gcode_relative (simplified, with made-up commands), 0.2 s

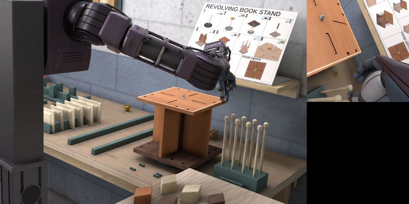R 585 -212 288, 11 -23 -97, 86 50 -2, 26, tips 13 20 104, 20 59 105, 5 59 105, -8 34 56, -18 33 50. Base. Camera -661 -1161 696, 67 70 -27, 73 -68 6

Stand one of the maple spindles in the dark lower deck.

G91 G1 X-2.7 Y-11.8 Z-12.0 A5.6 B2.5 C-5.1 S25.9
